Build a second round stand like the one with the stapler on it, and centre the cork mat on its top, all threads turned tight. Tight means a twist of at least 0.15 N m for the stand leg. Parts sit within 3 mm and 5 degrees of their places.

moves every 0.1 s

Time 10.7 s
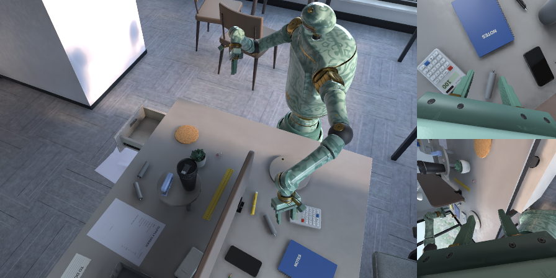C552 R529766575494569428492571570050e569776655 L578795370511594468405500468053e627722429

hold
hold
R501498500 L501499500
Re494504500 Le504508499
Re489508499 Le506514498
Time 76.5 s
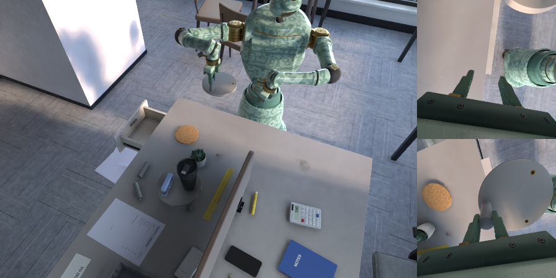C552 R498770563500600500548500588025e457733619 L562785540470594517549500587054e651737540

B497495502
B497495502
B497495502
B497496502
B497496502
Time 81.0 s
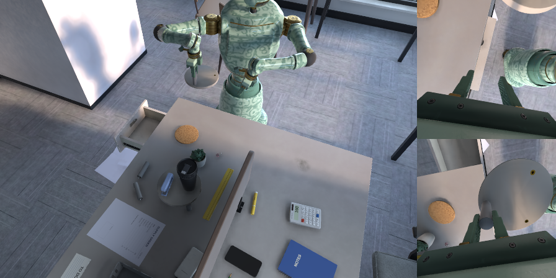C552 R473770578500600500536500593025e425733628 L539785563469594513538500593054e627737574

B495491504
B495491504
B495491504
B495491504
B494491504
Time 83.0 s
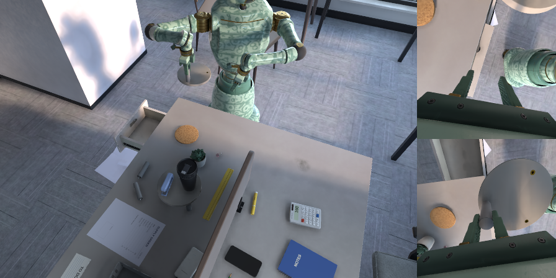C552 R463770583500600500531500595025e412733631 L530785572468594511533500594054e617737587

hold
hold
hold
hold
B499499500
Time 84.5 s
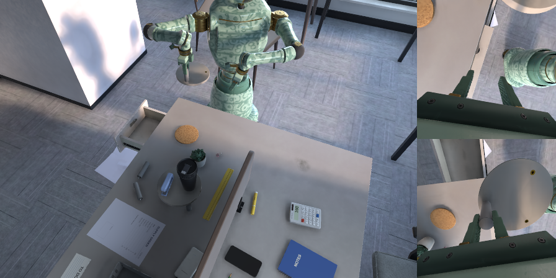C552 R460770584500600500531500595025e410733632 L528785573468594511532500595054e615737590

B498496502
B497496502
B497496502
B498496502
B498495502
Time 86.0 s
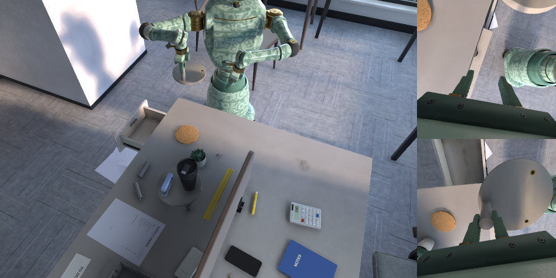C552 R455770587500600500528500596025e404733632 L523785577468594510530500595054e610737596

B498496502
B498496502
B498496502
B498496502
B498496502
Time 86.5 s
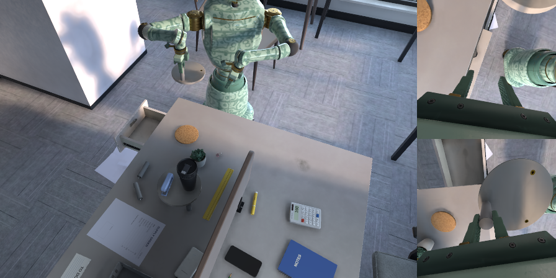C552 R454770587500600500528500596025e402733632 L522785578467594510529500596054e608737597

B498497501
B498497501
B498497501
B498497501
B499498501
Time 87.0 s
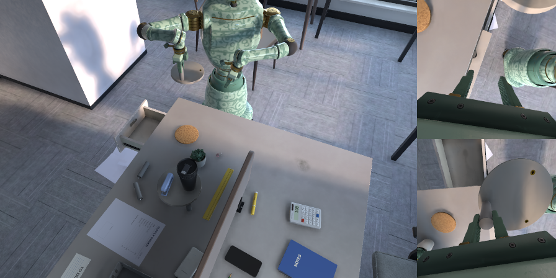C552 R453770588500600500527500596025e400733633 L520785579467594510529500596054e607737599

B499498501
hold
B499498501
hold
hold
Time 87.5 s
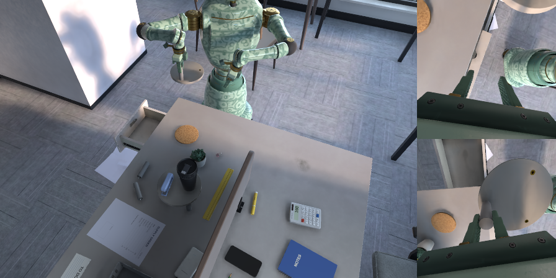C552 R452770588500600500527500596025e400733633 L520785580467594510528500596054e606737599

hold
B499499501
B497495503
B492487506
B487477510
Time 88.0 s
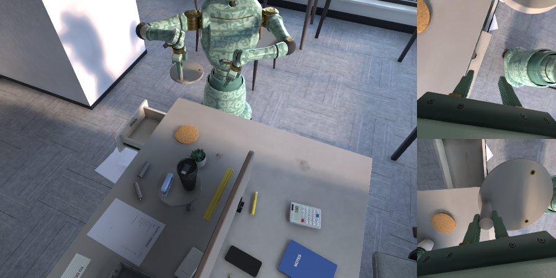C552 R451770588500600500526500597025e398733633 L519785581467594510527500596054e604737601

B483469514
B481465516
B480465516
B481466515
B483470514
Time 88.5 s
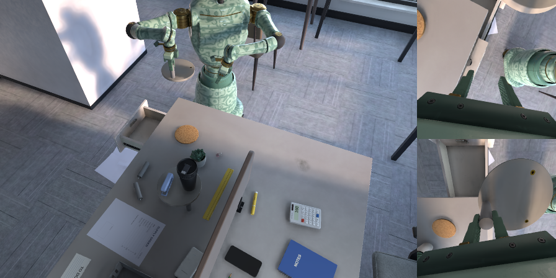C552 R438770593500600500520500598025e382733635 L506785589467594508522500598054e591737615

B487477511
B492485507
hold
B499499500
B499500500
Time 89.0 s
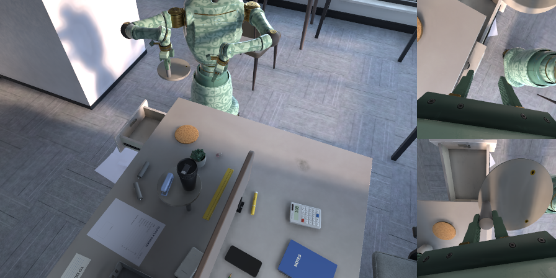C552 R433770594500600500518500598025e377733635 L501785592467594507520500598054e585737620

B499498501
B498497501
B498496502
B497495502
B497494503
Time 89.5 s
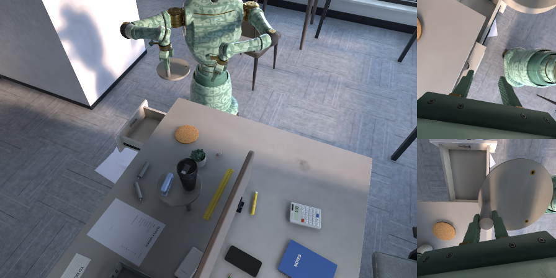C552 R432770595500600500518500598025e375733635 L500785593466594507519500598054e584737621

B496494503
B496493503
B496492503
B496492504
B495492504
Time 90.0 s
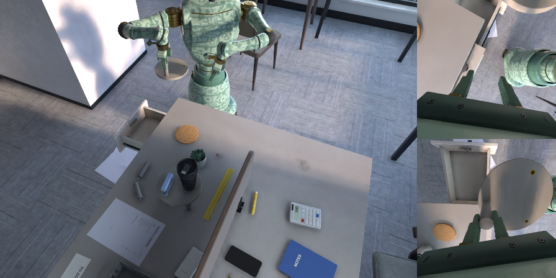C552 R429770596500600500516500599025e372733635 L497785595466594506518500598054e581737624

B495491504
B495491504
B495491504
B495491504
B494491504
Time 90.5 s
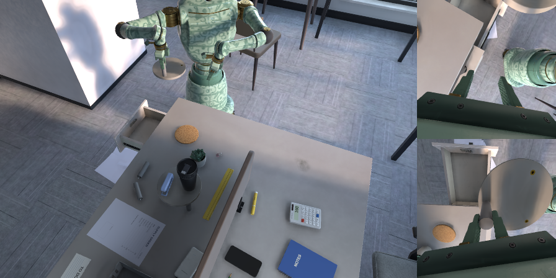C552 R426770597500600500515500599025e368733635 L494785597466594506516500599054e577737627

B494491504
B495491504
B496491504
B495491504
B495492504
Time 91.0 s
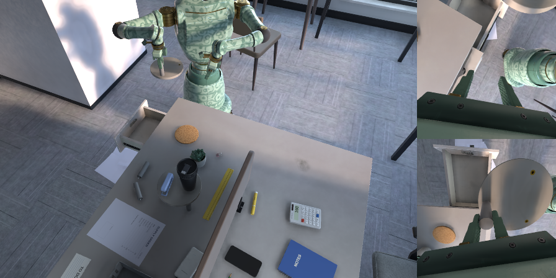C552 R422770597500600500513500599025e364733635 L490785598466594505515500599054e573737630

B496493504
B496494503
B496494503
B497494502
B498495502
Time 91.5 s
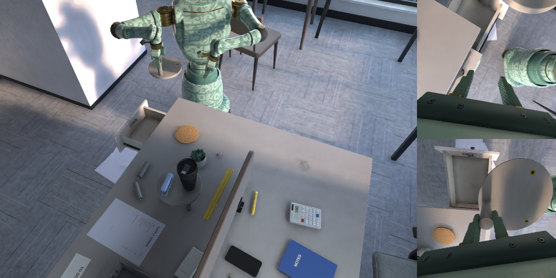C552 R420770598500600500512500599025e361733635 L488785600466594505514500599054e570737633

B498496502
B498497501
hold
B499499501
hold
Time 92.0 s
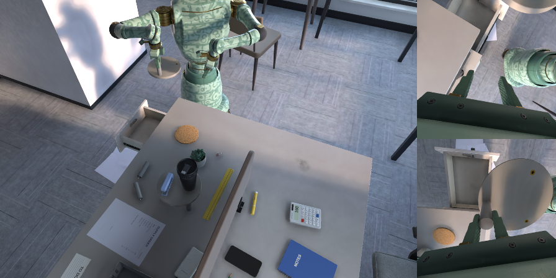C552 R418770598500600500512500599025e360733635 L487785601466594505513500599054e569737634

hold
hold
hold
B500499500
B499498501
B499498501
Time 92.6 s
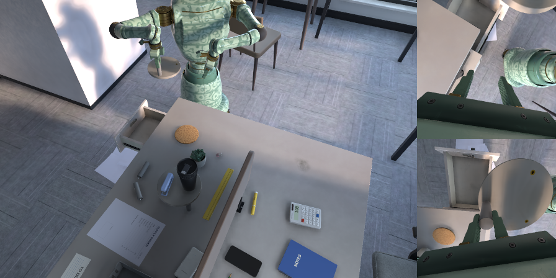C552 R418770598500600500511500599025e359733635 L486785601466594505513500599054e569737634

B499498501
B498497501
B498497501
B498497501
B498497501
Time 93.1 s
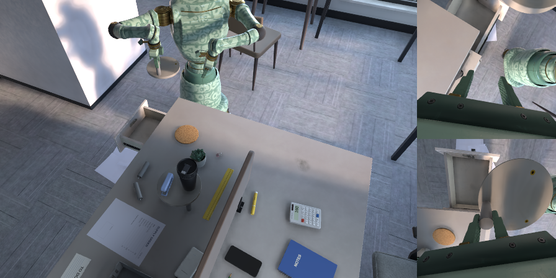C552 R417770599500600500511500599025e358733635 L485785601466594505513500599054e567737635

B498497502
B498496502
B498496502
B498496502
B498496502
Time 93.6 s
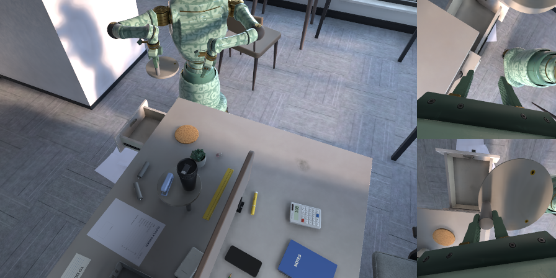C552 R416770599500600500510500599025e356733635 L484785602466594504512500599054e566737636

B498496502
B497496502
B497495502
B497495502
B498495502
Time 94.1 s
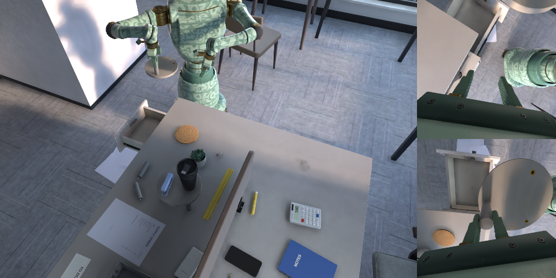C552 R414770600500600500510500600025e354733635 L482785603466594504511500599054e564737638

B498496502
B497496502
B497495502
B497495502
B497495502
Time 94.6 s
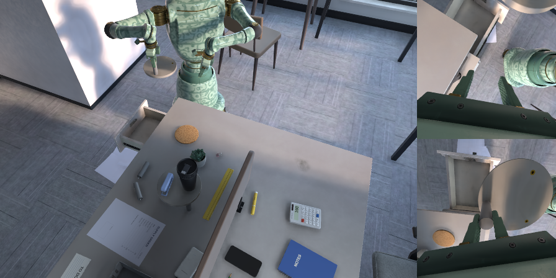C552 R412770600500600500509500600025e352733635 L480785604466594504510500599054e561737639

B498496502
B498496502
B497496502
B497495502
B498496502
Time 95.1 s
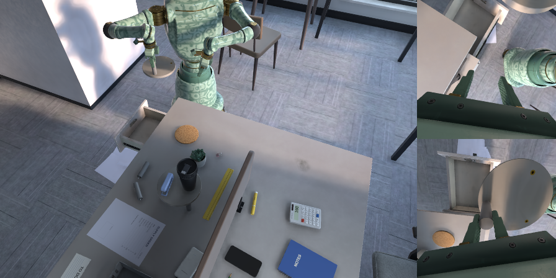C552 R410770600500600500508500600025e350733635 L478785605466594503510500600054e559737641

B498496502
B498496502
B498497502
B498497501
B498497501
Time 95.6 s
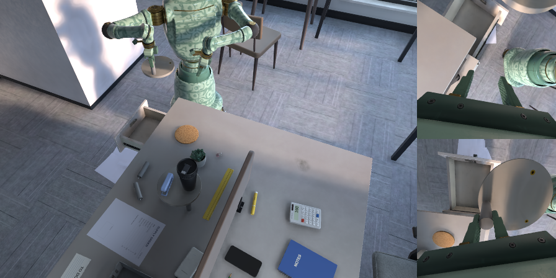C552 R409770600500600500507500600025e349733634 L477785606466594503509500600054e558737642

B499497501
B499497501
B499498501
B499498501
B499498501
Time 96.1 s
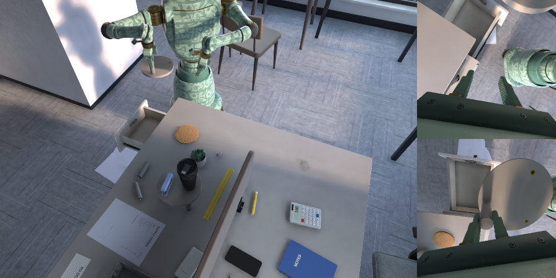C552 R408770601500600500507500600025e347733634 L476785606466594503509500600054e557737642

hold
B499499501
hold
hold
B499499500
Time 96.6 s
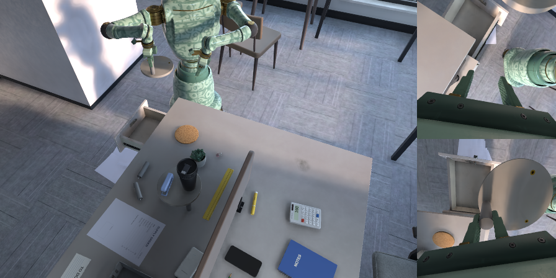C552 R408770601500600500507500600025e347733634 L476785606466594503508500600054e556737643

B496493503
B491484507
B486475512
B482468515
B480464516
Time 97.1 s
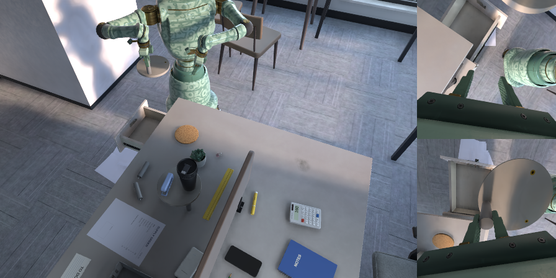C552 R401770602500600500504500600025e339733633 L468785610466594502505500600054e548737649

B480464516
B481467515
B484472513
B488478510
B493488506
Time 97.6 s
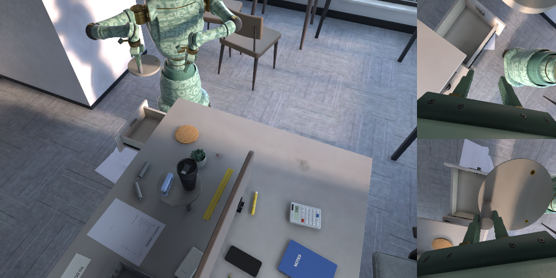C552 R388770603500600500498500600025e325733632 L455785615466594500500500600054e533737658

hold
B500499500
B500499500
B499498501
B498496501
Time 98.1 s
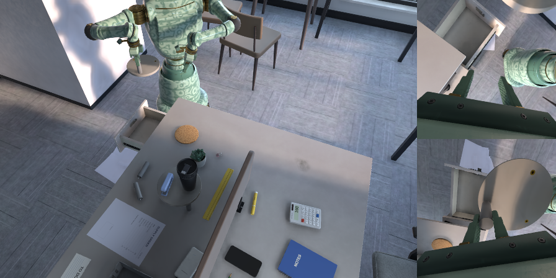C552 R387770603500600500498500600025e324733631 L454785615466594500499500600054e531737659

B497495502
B497495503
B497495503
B496494503
B496493503
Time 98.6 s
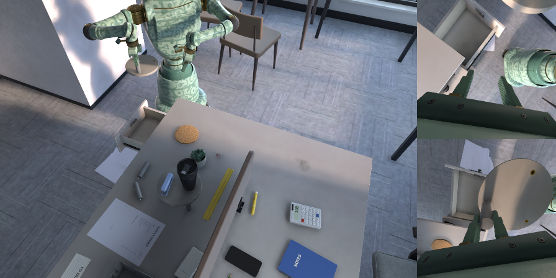C552 R385770604500600500497500600025e322733631 L452785616466594500498500600054e529737661

B496492503
B495492504
B495491504
B495491504
B495491504
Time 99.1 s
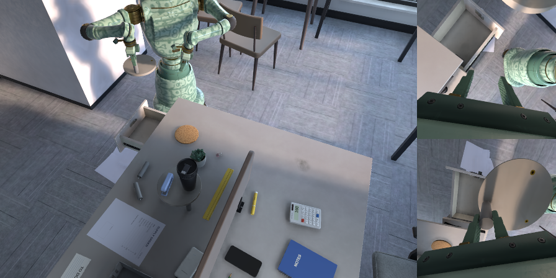C552 R382770604500600500495500600025e318733630 L449785617466594499497500600054e524737663

B495491504
B495491504
B495491504
B495491504
B495491504
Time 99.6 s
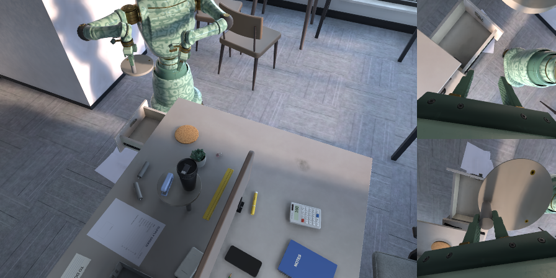C552 R378770604500600500494500600025e314733629 L445785618466594499495500600054e520737665

B495491504
B495492504
B495492504
B496493503
B496494503
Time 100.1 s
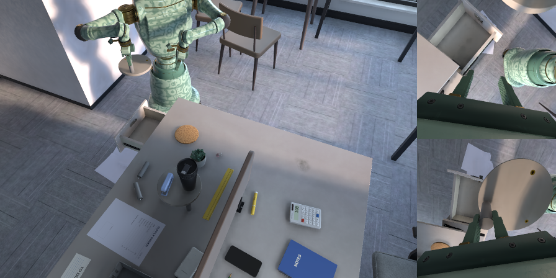C552 R375770604500600500492500600025e310733629 L441785619466594498494500600054e516737667

B497494503
B497494503
B497496502
B498497501
B499497501
